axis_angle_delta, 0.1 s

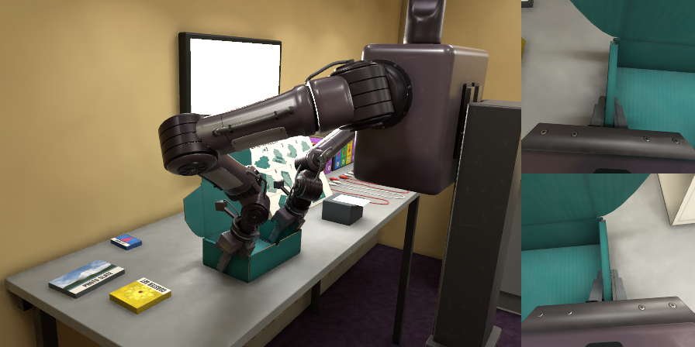R 461 -107 946, 51 -1 -86, 0 -100 1, 9. L 457 128 941, 47 1 -88, 0 -100 -2, 9. Base. Camera -257 914 1474, 59 -77 -25, -79 -61 3

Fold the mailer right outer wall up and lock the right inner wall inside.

right position: 0.1 0.0 -1.8; rotation: -0.65 0.50 0.57 0.2; gripper: 0.8
left position: 0.2 0.0 -0.4; rotation: 0.59 -0.78 0.21 2.3; gripper: 1.9
